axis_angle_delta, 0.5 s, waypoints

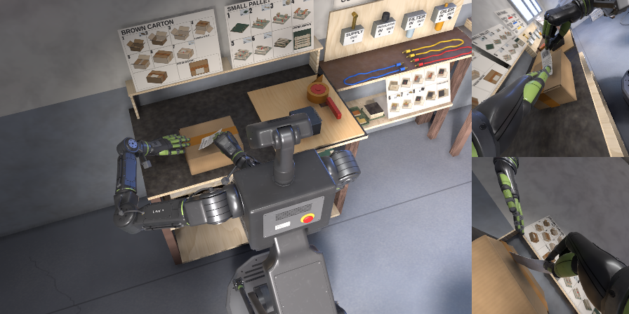R 468 110 184, 87 7 -48, 41 44 80, 0, tips 16 40 124, 17 51 125, 7 45 63, -10 42 56, -22 42 51. L 477 312 130, 8 -22 -97, -29 93 -23, 28, tips 56 -104 74, 27 -141 100, 4 -154 102, -18 -145 97, -40 -124 85. Base. Camera -690 320 1481, 62 -15 -77, -31 -95 -6

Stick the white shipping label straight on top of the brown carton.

right position: 0.5 -1.4 -1.2; rotation: 0.84 0.09 0.53 6.5; thumb: 0.1 1.0 -0.3; index: 0.2 -0.8 -0.3; middle: 0.0 0.0 0.0; ring: 0.0 0.0 0.0; little: 0.0 0.0 0.0
left position: 0.0 0.0 0.0; gripper: 2.9; thumb: -0.1 0.0 0.0; index: 0.0 -0.3 -0.4; middle: 0.0 0.0 0.0; ring: 0.0 0.0 0.0
base: 0.0 0.0 0.0
